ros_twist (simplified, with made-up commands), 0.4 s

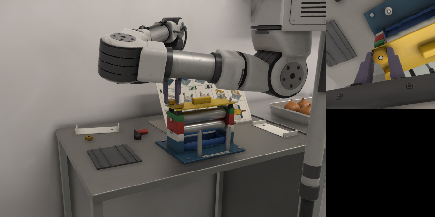R 546 -174 174, 0 0 -100, -84 -54 0, 25. Base. Camera 266 776 400, 30 -92 -25, -95 -31 0

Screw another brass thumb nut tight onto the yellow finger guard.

twist: {linear: {x: 0.000, y: 0.000, z: 0.000}, angular: {x: 0.00, y: 0.00, z: -0.82}}
gripper: {position: 0.000}
cmd_vel: {linear: {x: 0.000, y: 0.000}, angular: {z: 0.000}}
